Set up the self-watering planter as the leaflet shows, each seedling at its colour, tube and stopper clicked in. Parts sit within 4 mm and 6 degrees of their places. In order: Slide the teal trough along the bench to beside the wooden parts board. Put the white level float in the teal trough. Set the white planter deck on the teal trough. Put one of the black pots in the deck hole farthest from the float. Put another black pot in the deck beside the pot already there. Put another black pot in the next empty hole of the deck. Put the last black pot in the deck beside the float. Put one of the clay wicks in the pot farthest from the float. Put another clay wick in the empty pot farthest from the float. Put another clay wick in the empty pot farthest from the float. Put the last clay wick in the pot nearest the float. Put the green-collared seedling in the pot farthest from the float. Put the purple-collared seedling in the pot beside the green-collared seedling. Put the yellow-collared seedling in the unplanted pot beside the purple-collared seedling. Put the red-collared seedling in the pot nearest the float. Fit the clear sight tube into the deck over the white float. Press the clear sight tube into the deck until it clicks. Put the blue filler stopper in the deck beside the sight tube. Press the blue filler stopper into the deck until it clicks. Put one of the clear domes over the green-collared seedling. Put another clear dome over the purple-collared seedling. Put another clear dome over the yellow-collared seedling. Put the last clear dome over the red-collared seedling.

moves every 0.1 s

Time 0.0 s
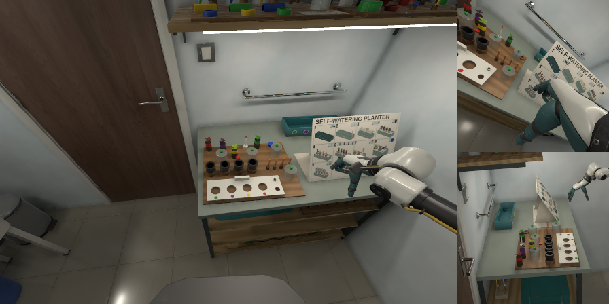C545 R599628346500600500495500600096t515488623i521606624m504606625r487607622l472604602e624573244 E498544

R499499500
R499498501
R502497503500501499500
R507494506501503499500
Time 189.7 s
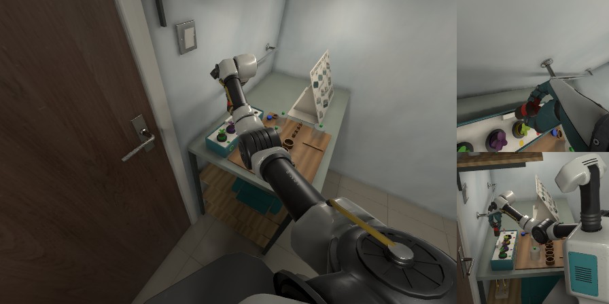C547 R504608431500600504477496597026t515524624i523566625m507565626r490543556l478541551e523582331 E472545

Rt501510498 B502455498
B502455498
B502461498
R496496496500500500500 B502472499
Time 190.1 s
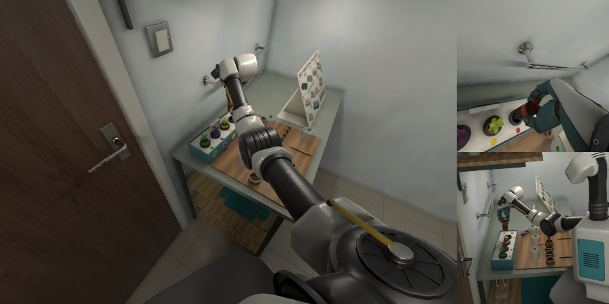C548 R503609431499600504477496597026t515524624i524566625m507565626r490543556l478541551e519582328 E472545

R493495495t500511498i499495499 B501487499
Rt500512498
hold
R500497497t501512497m499494498
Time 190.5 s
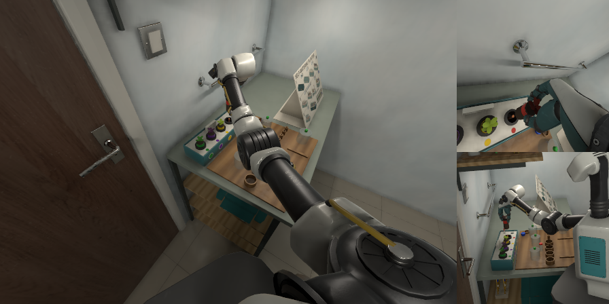C548 R502608430499600504477496597026t515525625i524566625m507565626r490543556l478541551e520582329 E472545

Ri499494498
Rt501512497
hold
hold
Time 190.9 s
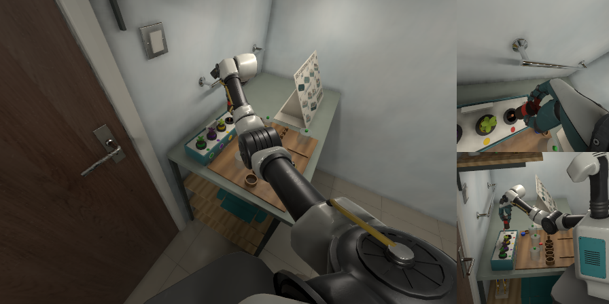C548 R504609431499600503477496597026t515525624i524566625m506565626r490543556l478541551e520582329 E472545

Rt501509498i499495499m500495498
hold
hold
Rt500510498
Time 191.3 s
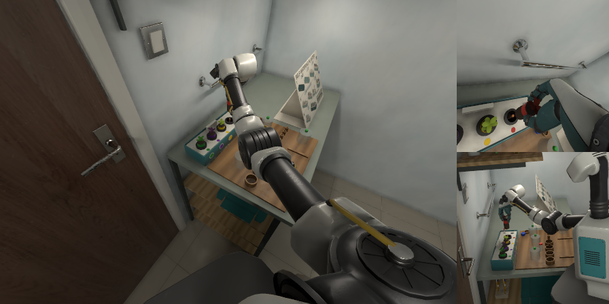C548 R503609431499600504477496597026t515524624i523566625m506565625r490543556l478541551e520582329 E472545

hold
hold
hold
R499505498
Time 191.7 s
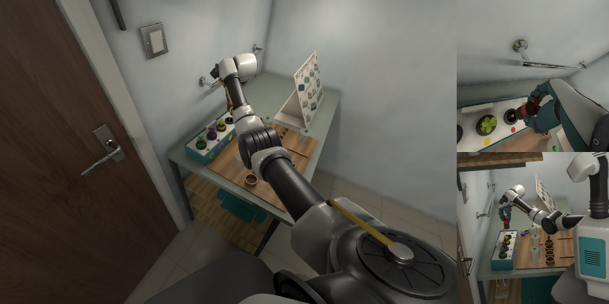C548 R503609431499600504477496597026t515524624i523566625m506565625r490543556l478541551e520582329 E472545

R499512499500500501500
R499519499
R500517499
R500517498
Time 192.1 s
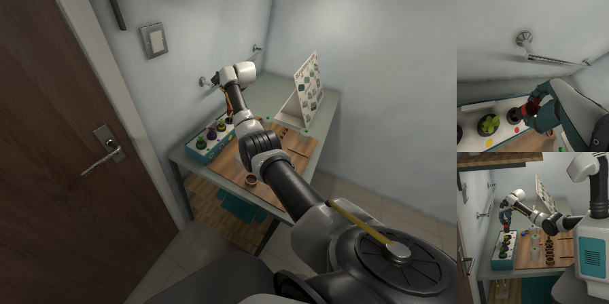C548 R503616431498600503477496597026t515524624i523566625m506565625r490543556l478541551e521584328 E472545

R500515498500500500500
R499515498
R499517498
R499522498
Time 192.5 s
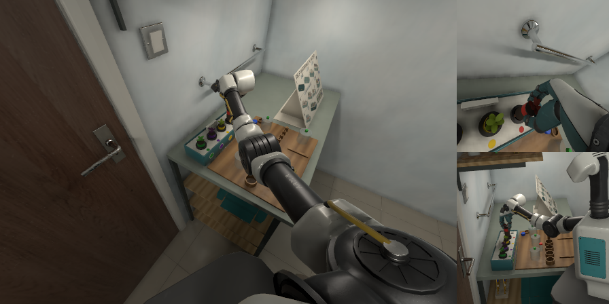C548 R503623431498600503477497597026t515524624i523566625m506565625r490543556l478541551e521586328 E472545

R500525498
R500524498
R500519499
R500511498
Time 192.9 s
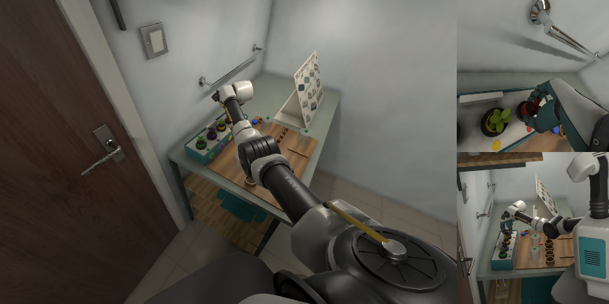C548 R503633431498600503477497597026t515524624i523566625m506565625r490543556l478541551e521587327 E472545

R500503498
hold
hold
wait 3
Rt500505499i500498499m500498499
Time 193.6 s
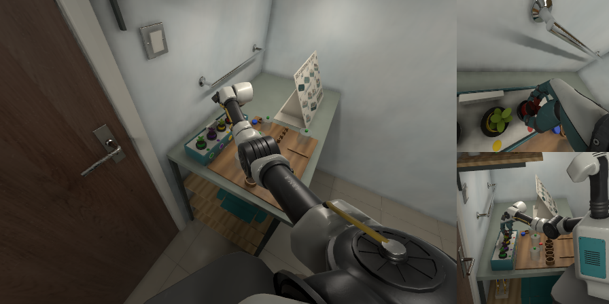C548 R503634431498600503477497597026t515524624i523566625m506565625r490543556l478541551e521587327 E472545

R500499498t500499500i500499500m500499500
Rt500498500i500502500m500502500
R500497498t500496500i500504500m500504500
R500489498t500490500i500511500m500513500r500499502l500499501
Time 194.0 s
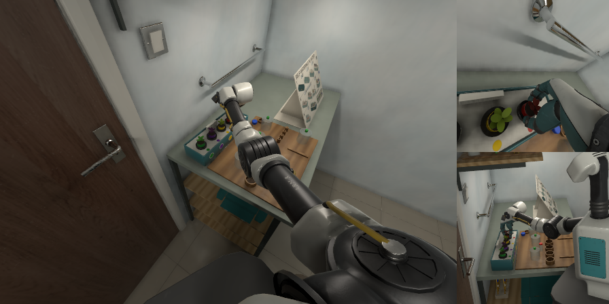C548 R503634431498600503477497597033t515521624i524569625m506568625r490543556l478541551e521587327 E472545

R500477498t500492500r500500504l501498505
R501462496t500496500m500508500r500499504l500499504
R503453493r500497504l500499503
R509456483r500498504l500500502
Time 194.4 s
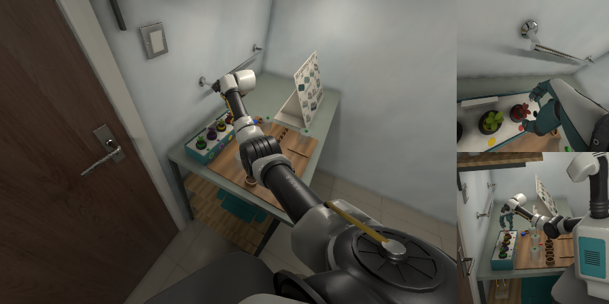C548 R504619430498600504477496597048t515515624i524578625m506578626r490541561l478540555e522587327 E472545

R516467473r500499504
R524482462500500500500r500500504l501500502
R528491457r500500502
R530498451r500500502l500500502
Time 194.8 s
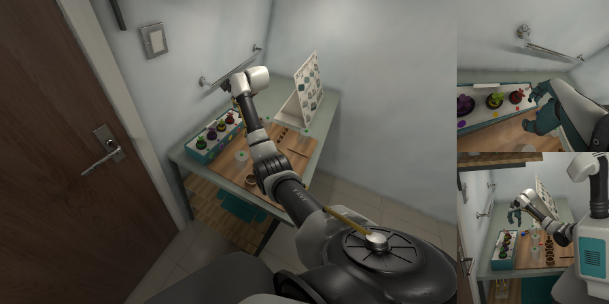C548 R512613418498600504478495597048t515515624i524578625m506578626r490540565l479539557e532600321 E472545

R531499450l500500502
R532499448
R533499449
R531499451500499500500
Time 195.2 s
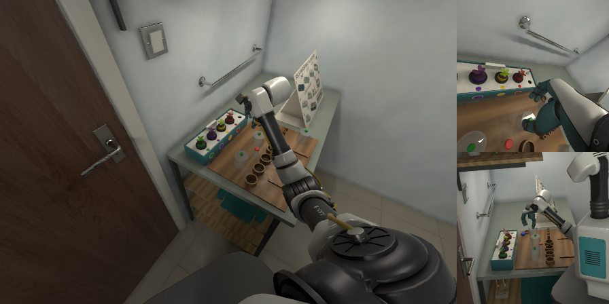C548 R526613397498600505478495597048t515515624i524578625m506578626r490540566l478539559e553611311 E472545

R528500455
R519503466
R512508478499500500500
R504520490
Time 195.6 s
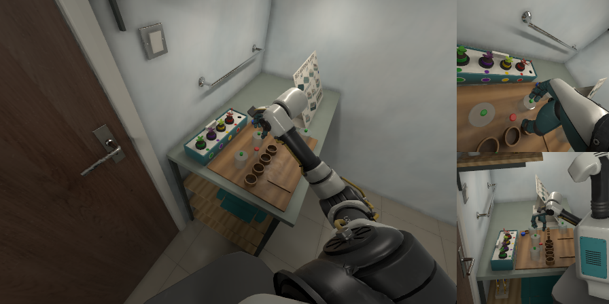C547 R533615385498600505477495597048t515515624i524578625m506578626r490540566l478539559e577608301 E472545

R501532496
R499535499500500500500
R500528499
R500515499
